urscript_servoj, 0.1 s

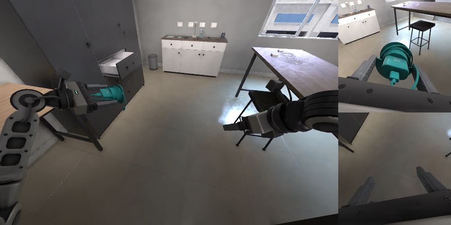R joints 107 73 -111 135 63 -54 -133, 424 -207 321, 56 26 -79, 42 -91 0, 94. L joints 9 36 17 114 -103 67 -51, 495 287 360, 74 -58 -35, -67 -66 -34, 78. Torso joints 444. Base. Head 6 42. Camera 123 8 624, 74 7 -67, 10 -100 0
servoj([1.8637, 1.2757, -1.9435, 2.3584, 1.0953, -0.9376, -2.3258]) # right
rq_move(37) # right
servoj([0.1529, 0.6357, 0.2930, 1.9950, -1.7921, 1.1705, -0.8883]) # left
rq_move(74) # left
set_torso([0.444])
set_base([0.000, 0.000, 0.0000])
set_head([0.0982, 0.7330])

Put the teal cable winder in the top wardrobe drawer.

servoj([1.8634, 1.2734, -1.9435, 2.3580, 1.0946, -0.9381, -2.3241]) # right
servoj([0.1526, 0.6354, 0.2941, 1.9932, -1.7899, 1.1697, -0.8905]) # left
rq_move(97) # left
set_base([0.059, 0.001, 0.0190])
set_head([0.0966, 0.7331])
